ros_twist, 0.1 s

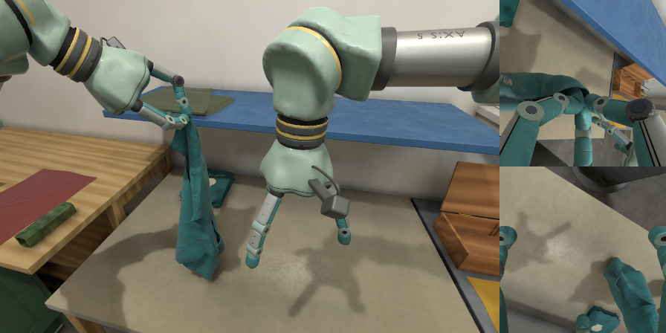R 382 30 347, 0 0 -100, 0 100 0, 142, tips 0 -82 147, 71 41 147, -71 41 147. L 471 240 475, 62 -44 -65, 54 -37 76, 0, tips 0 10 144, 5 -5 142, -5 -2 142. Base. Head 14 32. Camera 113 25 619, 82 21 -53, 25 -97 0

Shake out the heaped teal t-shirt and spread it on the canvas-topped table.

right_twist: {linear: {x: 0.000, y: 0.000, z: 0.000}, angular: {x: 0.00, y: 0.00, z: 0.00}}
right_gripper: {position: 0.142}
right_thumb: {thumb_x: 0.000, thumb_y: 0.000, thumb_z: 0.000}
right_index: {index_x: 0.000, index_y: 0.000, index_z: 0.000}
right_middle: {middle_x: 0.000, middle_y: 0.000, middle_z: 0.000}
left_twist: {linear: {x: -0.001, y: -0.006, z: -0.001}, angular: {x: 0.01, y: -0.06, z: 0.01}}
left_gripper: {position: 0.014}
left_thumb: {thumb_x: 0.000, thumb_y: 0.000, thumb_z: 0.000}
left_index: {index_x: 0.000, index_y: 0.000, index_z: 0.000}
left_middle: {middle_x: 0.000, middle_y: 0.000, middle_z: 0.000}
cmd_vel: {linear: {x: 0.000, y: 0.000}, angular: {z: 0.00}}
head: {pan: 0.00, tilt: 0.00}
